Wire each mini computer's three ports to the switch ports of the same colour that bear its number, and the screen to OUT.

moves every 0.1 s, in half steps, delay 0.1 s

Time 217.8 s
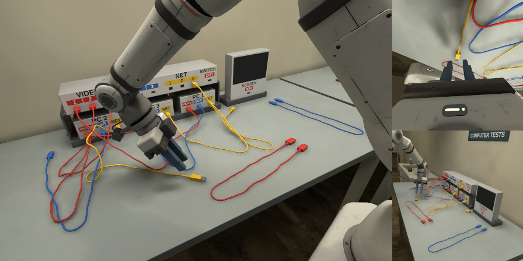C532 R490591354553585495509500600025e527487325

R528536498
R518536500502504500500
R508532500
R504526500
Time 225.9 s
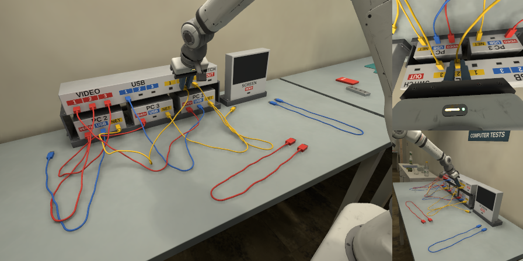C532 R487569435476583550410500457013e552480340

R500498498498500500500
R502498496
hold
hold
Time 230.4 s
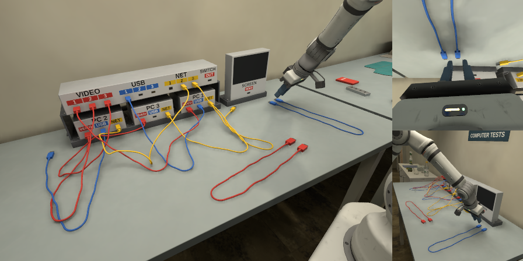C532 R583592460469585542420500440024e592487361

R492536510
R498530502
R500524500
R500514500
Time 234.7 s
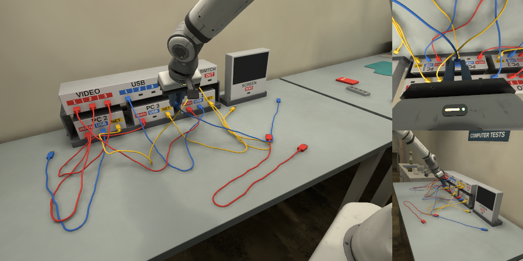C532 R479573405477585548410501456015e552474326

R452574510500502502500
R460562530
R470546546
R474534550
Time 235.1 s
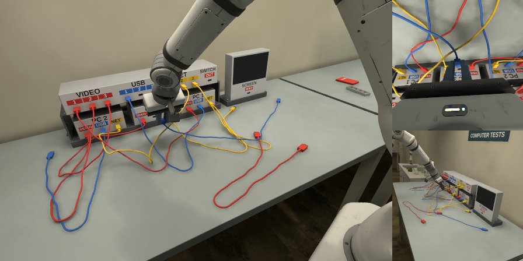C532 R468587406478585548410501457015e540482332

R478520544
R482510536
R490502522
R496498510
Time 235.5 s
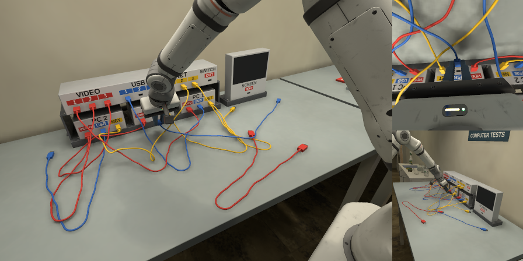C532 R464592415477585548410500457015e535488339

hold
hold
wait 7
R496500510
R492500518
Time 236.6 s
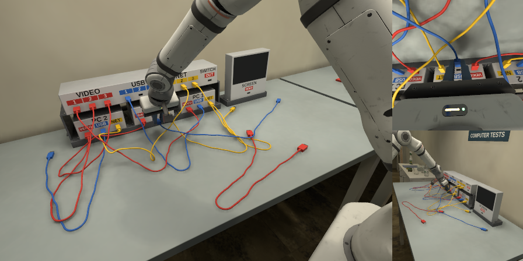C532 R463592416477585548410500457015e534488339

R490500522
R490500520
R490500520502500500500
R490502520504500502500
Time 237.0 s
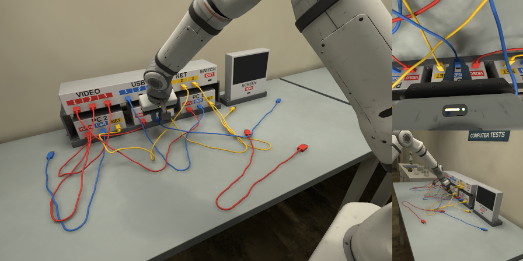C532 R462592420477585548410500457015e533490342

R492502518
R490504522504500504500
R488504526506500504500
R486506530508500504500
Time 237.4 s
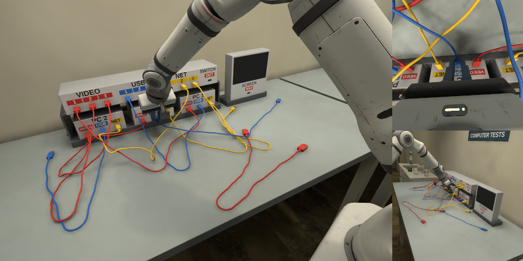C532 R461592422477584549410500457015e532492343

hold
hold
R492504518502500502500
R496502510500500500500
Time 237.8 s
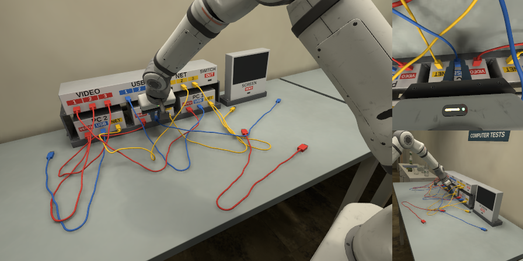C532 R460592423477583550410501457015e532492343

R498500504498500500500
R502500498498500500500
hold
hold
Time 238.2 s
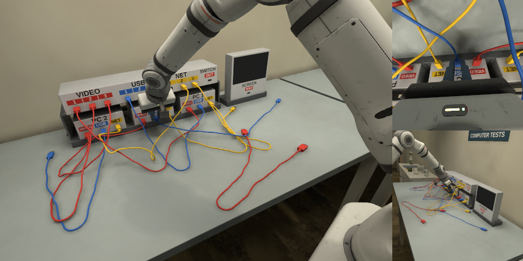C532 R460592423477584548410500457015e532492343

hold
R502498498498500498510
hold
hold
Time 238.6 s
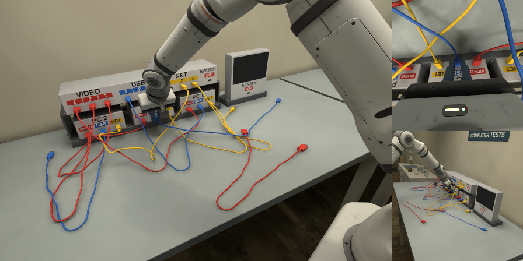C532 R460592423477585548410500457015e532492343

hold
R502494494
R508482484
R518464472
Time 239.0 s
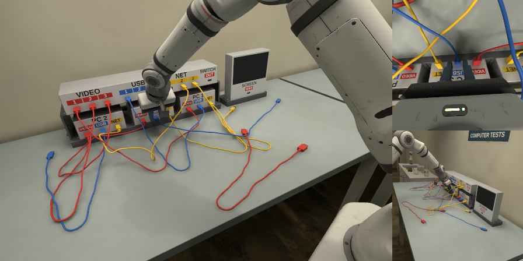C532 R460592422478585548410501457025e532492343

R530450462500502500500
R544442458500506500500
R560440462500510500500
R578442470500512500500
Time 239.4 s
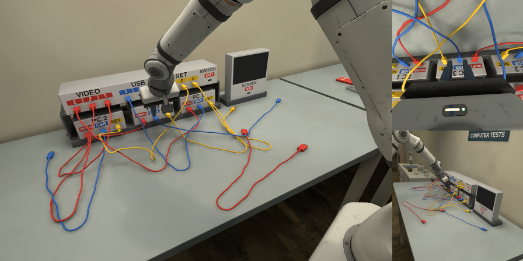C532 R466583415478585548409500458025e539484336

R592448482500516500500
R600456492500520500500
R606462501500522500500
R608470509500522500500
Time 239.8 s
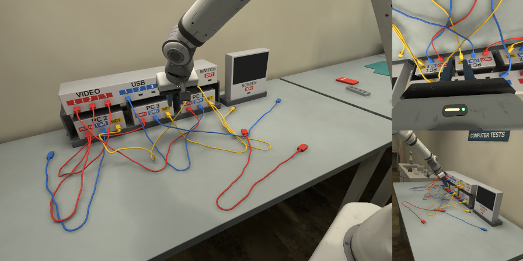C532 R483572411483585551405500468025e552475328

R610476517498524500500
R608484525498526498500
R608490531500526498500
R608494535500526498500
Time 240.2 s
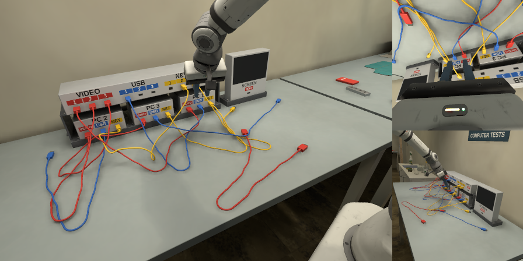C532 R505567413491585552401500484025e563470323

R608496537500526500500
R606496539500526500500
R606500539500526500500
R606500541500526498500
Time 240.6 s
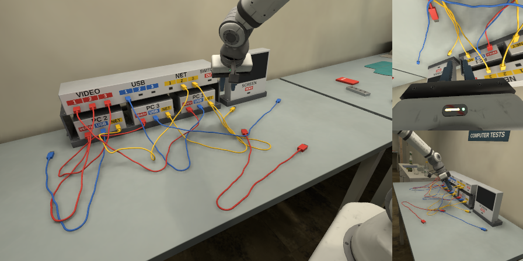C532 R527566420501585553400500502025e569469322

R606500543500526498500
R604502543500526498500
R604506545502526500500
R600510550502524500500
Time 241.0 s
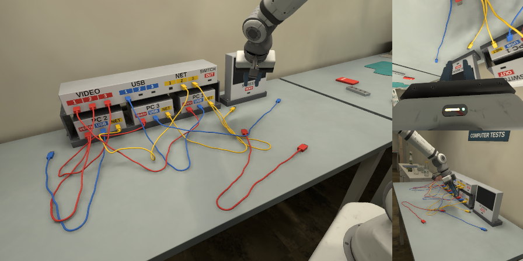C532 R548567428510585551402500520025e573469325

R598514554500524500500
R592522560500526498500
R586532564500524498500
R576540570500522498500
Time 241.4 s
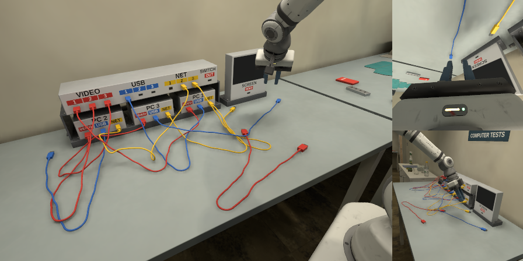C532 R568570439519585549407500536025e576471333

R568548574500520500500
R554554572502518500500
R540558564502514500500
R524554550502510500500
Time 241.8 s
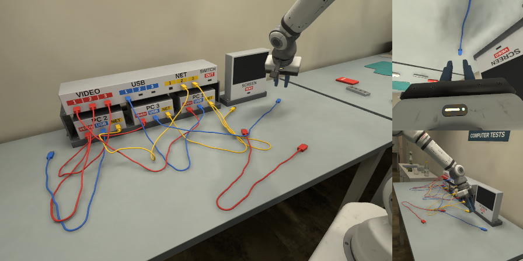C532 R583579453526585546413500549025e578479349

R510546536
R500530520
R498514508
R498504502500500500500
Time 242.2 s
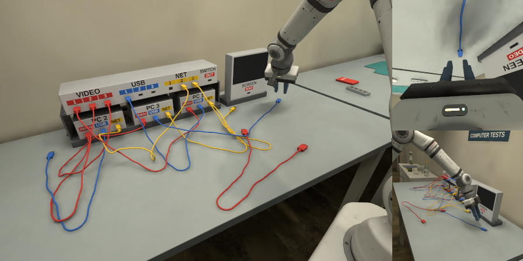C532 R586588461528585545415500553025e578485359

hold
hold
hold
R504508510
R506518520500502500500
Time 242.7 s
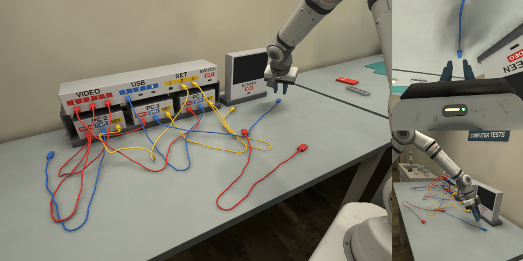C532 R586589461528585545415500553025e577486360

R510530532500504498500
R510536534
R508538528
R504538516
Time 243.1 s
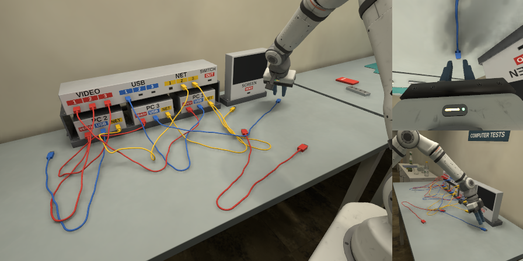C532 R587594466530585544416501555025e577491365

R502532506
R500526502
R500514500
hold
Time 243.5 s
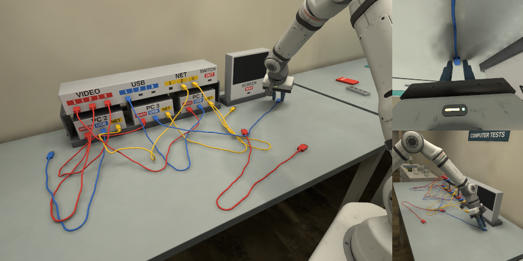C532 R588601469530585544416501555025e577495370

hold
R500500500500502500475
hold
hold
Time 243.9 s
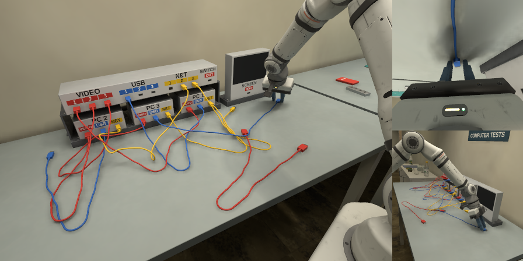C532 R588602469530585544417501555025e577495370

hold
hold
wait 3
R504484492
R508466486
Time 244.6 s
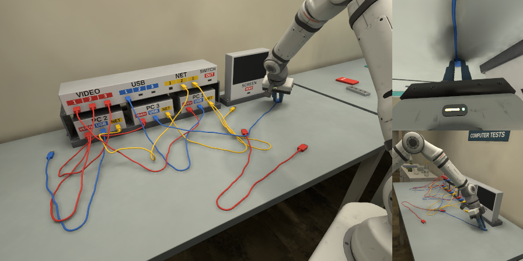C532 R588602469530585544417501555014e577495370

R510440480
R508426478
R496412478500496500500
R480410476500492500500
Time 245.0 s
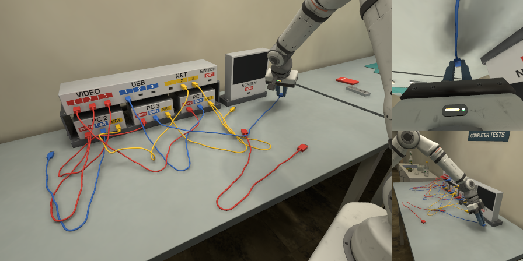C532 R589592465530585544417500555014e578489364

R448426468500486500500
R422450456500482500500
R406470448500476500500
R404480446500474500500
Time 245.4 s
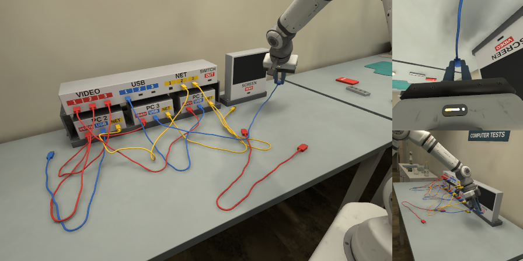C532 R580577459526584547412500548014e576481352

R402486446500474500500
R400488446500476500500
R400488444500476502500
R402490444500474502500
